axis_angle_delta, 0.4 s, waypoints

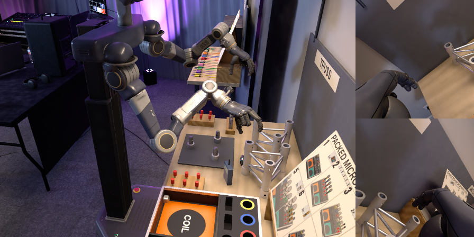R 583 -139 235, 43 -25 -87, 75 -44 50, 81, tips 15 -2 124, 23 92 126, 6 96 125, -10 41 66, -21 39 60. L 533 263 327, 3 -1 -100, -100 3 -3, 81, tips 15 2 124, 24 -92 126, 6 -96 125, -10 -40 66, -21 -39 59. Base. Camera 500 -1184 861, -18 85 -49, 98 20 -2

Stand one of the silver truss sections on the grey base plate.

right position: -0.1 0.1 -2.9; rotation: 0.65 -0.08 -0.75 0.6; gripper: 6.7; thumb: 0.0 1.3 0.1; index: 0.0 -0.6 0.0; middle: 0.0 -0.8 0.0; ring: 0.0 0.0 -0.1; little: 0.0 0.0 -0.1
left position: -3.5 0.0 -6.1; rotation: -0.18 -0.75 -0.63 13.3; gripper: 6.7; thumb: 0.0 -1.3 0.1; index: 0.0 0.5 0.0; middle: 0.0 0.8 0.0; ring: 0.0 0.0 -0.1; little: 0.0 0.0 0.0
base: 0.0 0.0 0.0
